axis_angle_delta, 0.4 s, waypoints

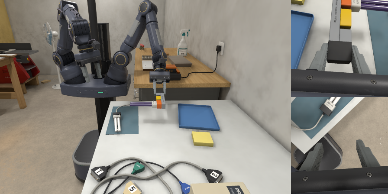R 467 120 215, 8 17 -98, 83 -55 -3, 60. L 397 439 113, 74 -1 -67, -1 -100 0, 39. Camera 1281 384 479, -91 -2 -40, -2 100 1

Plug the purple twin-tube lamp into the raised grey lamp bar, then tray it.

right position: 0.0 0.0 -0.1; rotation: -0.92 0.38 -0.12 0.3
left position: -0.9 6.1 -0.7; rotation: -0.01 -0.01 1.00 27.1; gripper: 0.0
